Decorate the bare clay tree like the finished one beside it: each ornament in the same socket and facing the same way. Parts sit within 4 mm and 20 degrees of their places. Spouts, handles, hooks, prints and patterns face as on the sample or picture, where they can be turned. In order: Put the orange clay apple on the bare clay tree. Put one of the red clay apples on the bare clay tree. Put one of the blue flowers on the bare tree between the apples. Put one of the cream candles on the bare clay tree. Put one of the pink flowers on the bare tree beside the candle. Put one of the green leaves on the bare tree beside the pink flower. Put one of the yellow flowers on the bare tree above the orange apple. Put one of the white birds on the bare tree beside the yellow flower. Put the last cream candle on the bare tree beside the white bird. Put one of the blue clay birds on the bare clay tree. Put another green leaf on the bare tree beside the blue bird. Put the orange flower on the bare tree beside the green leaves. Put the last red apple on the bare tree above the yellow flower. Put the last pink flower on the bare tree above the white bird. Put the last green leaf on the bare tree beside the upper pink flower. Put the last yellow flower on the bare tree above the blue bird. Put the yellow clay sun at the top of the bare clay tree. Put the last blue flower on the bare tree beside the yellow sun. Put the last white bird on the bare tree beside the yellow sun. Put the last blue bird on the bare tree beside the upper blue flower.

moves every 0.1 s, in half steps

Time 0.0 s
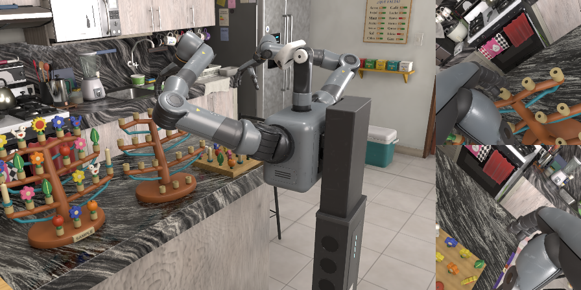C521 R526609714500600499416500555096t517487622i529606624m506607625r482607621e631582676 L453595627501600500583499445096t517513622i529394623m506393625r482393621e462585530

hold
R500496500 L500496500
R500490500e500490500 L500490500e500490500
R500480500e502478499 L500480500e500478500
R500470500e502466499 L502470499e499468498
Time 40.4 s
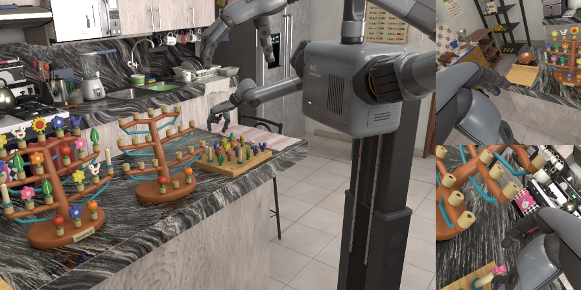C521 R492644666483598509402482508025t517517624i526575625m506543575r487540566e611581656 L509535437490594534599507512096t517513622i529394623m506393625r482393621e617535425

R564502586506490495500e540518464
R568512580506490495500e534522465
R570522574506492495500e525522469
R561542567506492495500e513538469
R552560557504492495500e498562465
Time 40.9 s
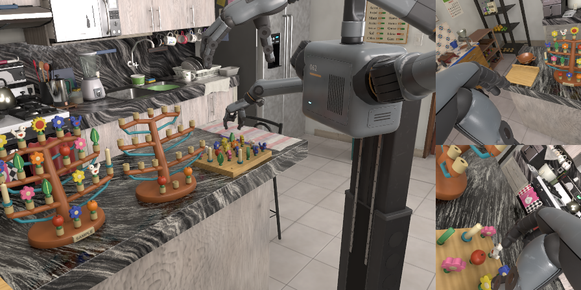C521 R511650689486598513401486498025t517517624i526575625m506543575r487540566e619587647 L509535437490594534599507512096t517513622i529394623m506393625r482393621e617535425

R532576535503494496500e484584459
R514582515503496496500e475588455
R504570503e473572460
R499550498e481542476
R499526498502500499500
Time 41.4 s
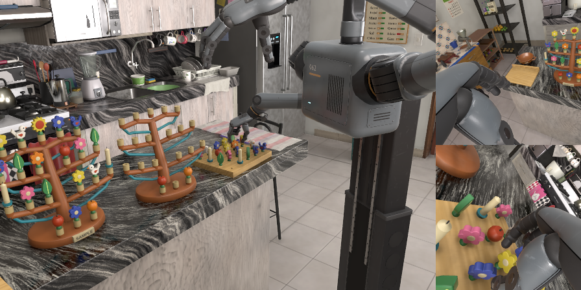C521 R514668692487598513401488495025t517517624i526575625m506543575r487540566e614606637 L508535437490594534599507512096t517513622i529394623m506393625r482393621e617535425

hold
hold
hold
R500508500t500503500i499495500
R501516497500498500500t500505500i499493500
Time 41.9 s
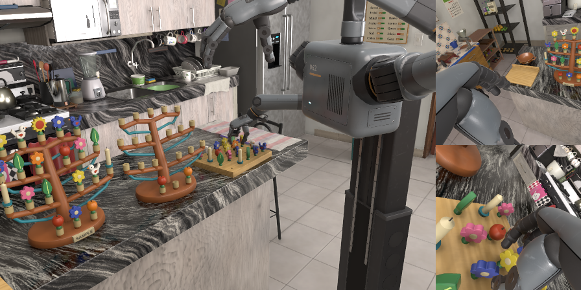C521 R514669692487598514401488495023t517519624i526573625m506543575r487540566e613607637 L509535437490594534599507512096t517513622i529394623m506393625r482393621e617535425

R501524497t500505500i499493500
R502526499t500505500i499493500
R502530499t500505500i499493500
R500530500t500505500i499493500
R500524500t500505500i499493500
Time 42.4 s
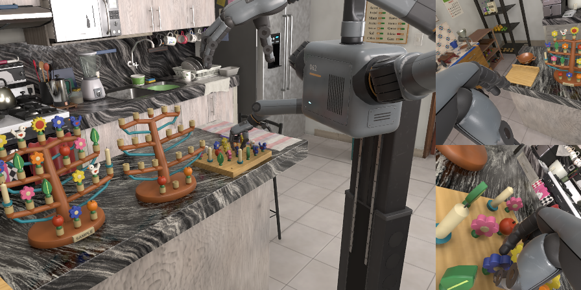C521 R514676691487598514401488494011t517525624i525563626m506543575r487540566e612609636 L509535437490594534599507512096t517513622i529394623m506393625r482393621e617535425

R500516500t500505500i499492500
R500508500t500505500i499492499
Rt500506500i499492499
Rt501504499i500494498
Rt501506498i499492497m500500497r500500497
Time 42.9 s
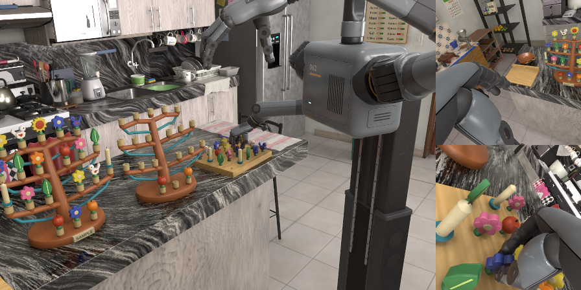C521 R514678691487598514401488494004t516529624i524556626m506543575r487540566e611609636 L509535437490594534599507512096t517513622i529394623m506393625r482393621e617535425

hold
R501500502m500500497r500500497
R500490500m500500497r500500497
R500476500
R500458500m500500497r500501497
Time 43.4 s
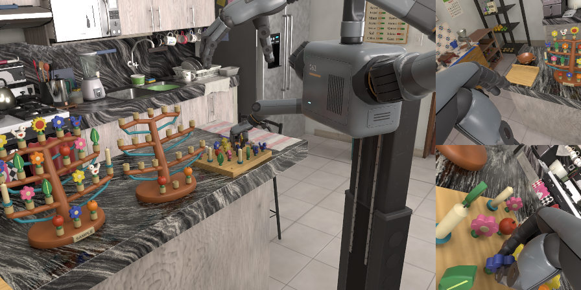C521 R514675691487598514401488494004t516529624i524556626m506544570r487541561e612609636 L508535437490594533599507512096t517513622i529394623m506393625r482393621e617535425

R499442498500502500500
R488428490500508500500
R473420478500514500500
R449428466500520500500e486524487
R428444456500524500500i500494498m500501499e462544483
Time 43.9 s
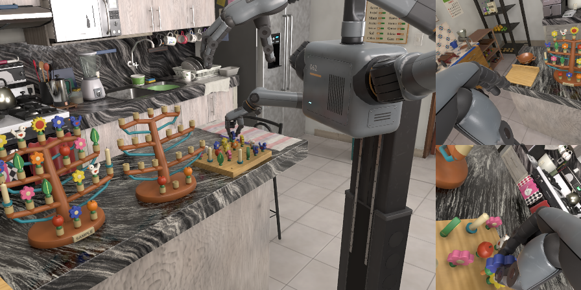C521 R507656686489598515401488506004t516529624i524555626m506544568r487542560e614608635 L509535437490594533599507512096t517513622i529394623m506393625r482393621e617536425

R414458454500526500500e443554484
R414470454500526500500
R427476441500528500500
R446478424500528500500
R476480409500526500500e478534457
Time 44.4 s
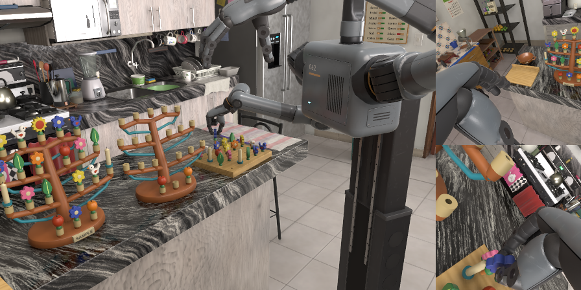C521 R489649672493598517405488529004t516529624i524556626m506544567r487542560e598622629 L508535438490594533599507512096t517513622i529394623m506393625r482393621e617535425

R498484400502524499500e511508477
R509486399503522501500e525488501
R507488400500522500500e511496499
R486490406498526501500e469524480
R462490409499530498500e430538477
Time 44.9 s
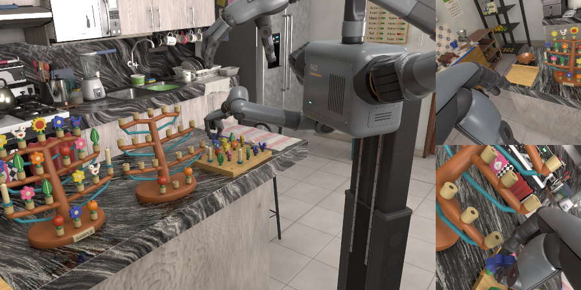C521 R488645642497598518415488552004t516529624i524556626m506544567r487542560e598625624 L509535438489594533599507512096t517513622i529394623m506393625r482393621e617535425

R451492408499530498500e409538481
R451492408500530500500e404532479
R454492406500530500500e400530463
R457492407500530500500e401524447
R454498409499528498500e403518437
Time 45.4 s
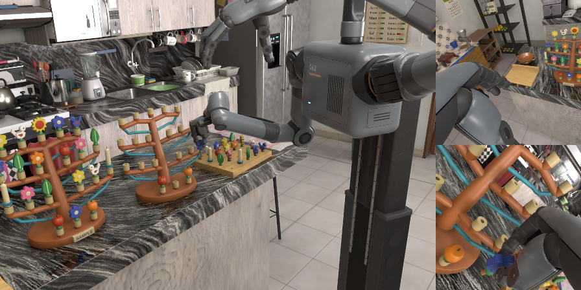C521 R475643617502598519433488574004t516529624i524556626m506544567r487542560e572633615 L509535437490594533599507512096t517513622i529394623m506393625r482393621e617535425

R448506412499528498500e407510433
R439518421500526500500e414502436
R431532436498524501500t503506499e421494442
R432550472498522501500e434490459
R438564507500520500500e448488477
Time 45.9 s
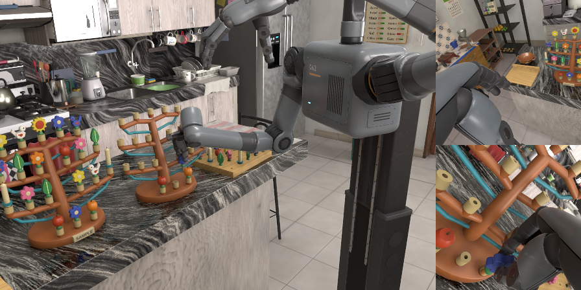C521 R460650601507598517451488586005t517529624i524556626m506544567r487542560e550633599 L508535437490594534599507512096t517513622i529394623m506393625r482393621e617535425

R453562526498516501500e465490493
R467552533498510501500
R482540527
R490530516
R496518506
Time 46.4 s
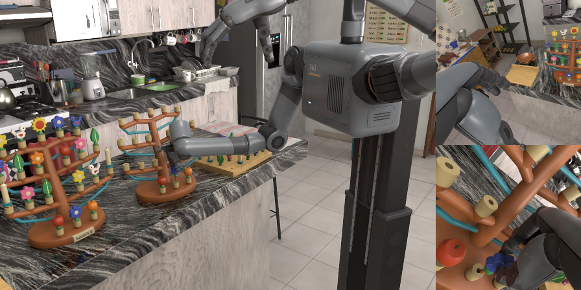C521 R452664607509598516458489590005t517529624i524556626m506544567r487542560e544631599 L508535438490594533599507512096t517513622i529394623m506393625r482393621e617535425

hold
hold
hold
R498500505t500507499
R497500508500502500500
R496500506
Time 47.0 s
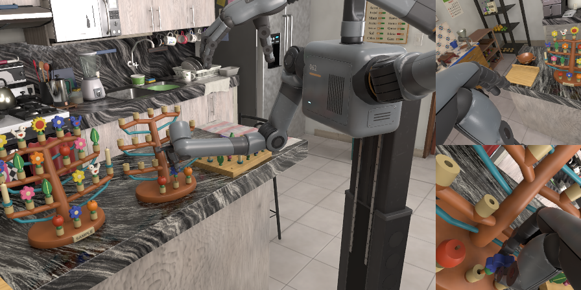C521 R451664608509598516458489590004t516529624i524556626m506544567r487542560e544631599 L509535437490594534599507512096t517513622i529394623m506393625r482393621e617535425

R499502503
R500506500
R500508500
R500510500
R500512500
